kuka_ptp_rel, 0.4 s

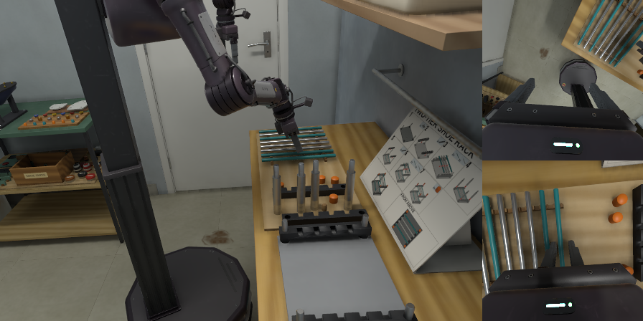R joints 16 20 -52 79 -13 -67 87, 469 -106 73, 31 -14 -94, -39 -92 1, 23. L joints 105 61 -118 125 -74 -2 152, 372 245 333, 0 0 -100, 0 -100 0, 110. Torso joints 945. Base. Camera -86 -1015 634, 30 81 -49, 92 -39 -8

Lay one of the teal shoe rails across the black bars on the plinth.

R: PTP_REL {A1 1.35, A2 -1.88, A3 -1.87, A4 -4.07, A5 1.75, A6 1.80, A7 -0.37}
